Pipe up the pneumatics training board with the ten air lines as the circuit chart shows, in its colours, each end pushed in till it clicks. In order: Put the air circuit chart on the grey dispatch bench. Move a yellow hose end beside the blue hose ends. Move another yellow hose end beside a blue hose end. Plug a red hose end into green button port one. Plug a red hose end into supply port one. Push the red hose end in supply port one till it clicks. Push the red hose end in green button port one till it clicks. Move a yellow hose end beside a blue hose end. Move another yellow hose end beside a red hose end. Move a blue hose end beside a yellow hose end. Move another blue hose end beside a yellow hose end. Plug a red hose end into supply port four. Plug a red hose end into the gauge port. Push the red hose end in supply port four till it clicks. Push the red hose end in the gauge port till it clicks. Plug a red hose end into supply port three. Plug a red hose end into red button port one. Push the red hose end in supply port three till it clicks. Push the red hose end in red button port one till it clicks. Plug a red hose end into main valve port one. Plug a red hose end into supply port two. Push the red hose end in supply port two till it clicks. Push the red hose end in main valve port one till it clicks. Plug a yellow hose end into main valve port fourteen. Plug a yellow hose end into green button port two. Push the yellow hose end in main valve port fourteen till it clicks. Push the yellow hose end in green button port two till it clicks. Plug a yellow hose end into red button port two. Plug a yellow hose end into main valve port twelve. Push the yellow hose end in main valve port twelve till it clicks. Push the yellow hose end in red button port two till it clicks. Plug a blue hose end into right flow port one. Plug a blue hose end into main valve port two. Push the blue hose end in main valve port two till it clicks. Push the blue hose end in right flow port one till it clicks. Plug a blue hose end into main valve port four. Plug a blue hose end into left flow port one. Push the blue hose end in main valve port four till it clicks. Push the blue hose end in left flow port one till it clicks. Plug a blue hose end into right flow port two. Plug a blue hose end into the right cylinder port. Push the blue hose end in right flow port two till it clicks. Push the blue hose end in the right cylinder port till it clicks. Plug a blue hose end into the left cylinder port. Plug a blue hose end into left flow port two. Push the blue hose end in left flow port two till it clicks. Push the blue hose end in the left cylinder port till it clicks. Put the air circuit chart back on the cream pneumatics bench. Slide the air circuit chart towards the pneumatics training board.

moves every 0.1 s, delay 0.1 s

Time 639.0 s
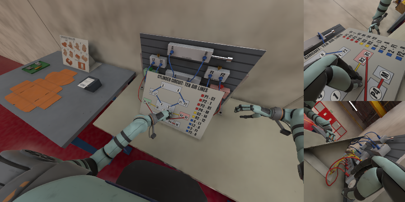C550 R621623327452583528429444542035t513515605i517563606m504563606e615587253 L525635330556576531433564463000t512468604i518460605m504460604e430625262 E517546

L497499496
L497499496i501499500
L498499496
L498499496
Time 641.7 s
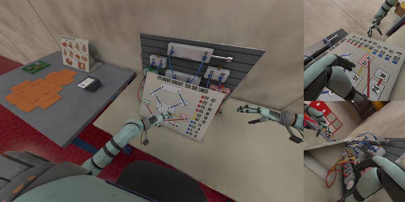C550 R621617319458584533434446552081t513492604i517586605m504587605e617595234 L515629321556577531433564462081t512510603i518414605m503413606e422625252 E517546

R497485480499508500500 L464478510500500500500
R498485480499508500500t500499500 L462477512t500499500i500497499
R498485480499508499500 L462476513
R498485479499507499500 L462476513e464476512
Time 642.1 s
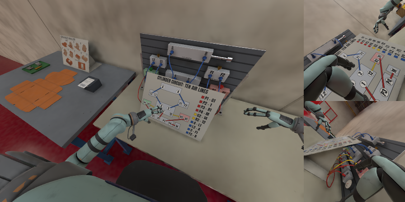C550 R621611309465586537441449563081t513490603i517585605m504589605e619597215 L499619326556577531433564462081t513511603i518413605m503411605e403615258 E517546

R498485479500507500500 L462476513
R499485480500508500500 L462476513
R498485480499508499500 L462477514
R498486480499508499500 L463477514e471466504
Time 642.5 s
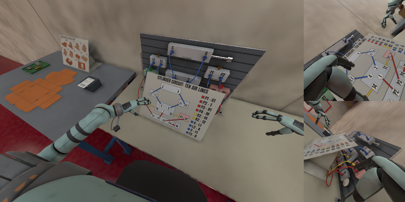C550 R620605301470587540448450569081t513489603i517585605m504589605e619596206 L484610331556577531433564462081t512511603i518412605m503411605e391605262 E517546

R499487481499507499500 L465478512e479473499
R499488483499506500500 L469481510
R499491488499504500500 L477486508
R499494492499503500500 L486490505
